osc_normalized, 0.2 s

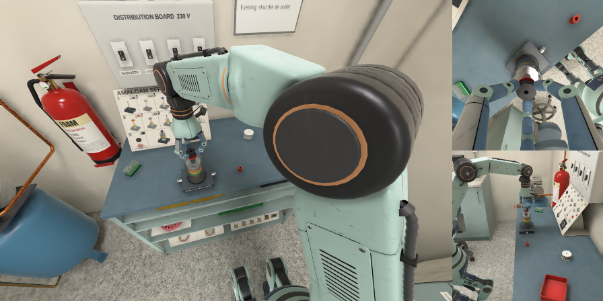R 452 241 185, 0 1 -100, -95 -31 0, 30, tips 0 -24 146, 18 10 146, -22 12 146. Base. Head -11 46. Camera 60 194 573, 68 -14 -72, -20 -98 0

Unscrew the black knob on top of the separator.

[0.004, 0.008, 0.000, 0.001, 0.001, -0.200, 0.77, 0.000, -0.051, 0.019, 0.051, 0.045, 0.028, -0.059, 0.044, 0.028, 0.000, 0.000, 0.000, 0.000, 0.000]
